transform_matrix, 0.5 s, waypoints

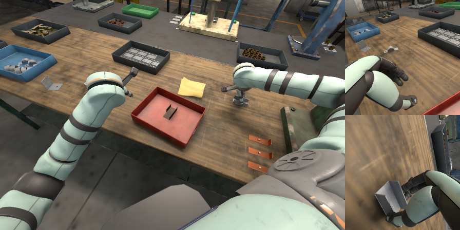R 392 -564 20, -40 -22 -89, 69 -71 -14, 34, tips 13 14 105, 18 61 106, 3 60 106. L 533 -49 126, 26 -51 -82, -85 -53 6, 29, tips 12 -19 104, 18 -61 105, 3 -61 105. Camera 131 -36 496, 52 -29 -81, -42 -91 5
right matrix: 0.604 0.688 -0.401 0.392 0.667 -0.712 -0.217 -0.564 -0.435 -0.137 -0.890 0.020; gripper: 0.034; thumb: 0.013 0.014 0.105; index: 0.018 0.061 0.106; middle: 0.003 0.060 0.106
left matrix: 0.460 -0.848 0.264 0.533 -0.680 -0.527 -0.510 -0.049 0.571 0.055 -0.819 0.126; gripper: 0.029; thumb: 0.012 -0.019 0.104; index: 0.018 -0.061 0.105; middle: 0.003 -0.061 0.105

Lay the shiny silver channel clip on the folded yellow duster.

right gripper: 0.017; thumb: 0.014 0.032 0.100; index: 0.018 0.050 0.102; middle: 0.003 0.055 0.103
left matrix: 0.460 -0.848 0.264 0.533 -0.680 -0.528 -0.510 -0.049 0.571 0.055 -0.819 0.126; gripper: 0.030; thumb: 0.012 -0.018 0.104
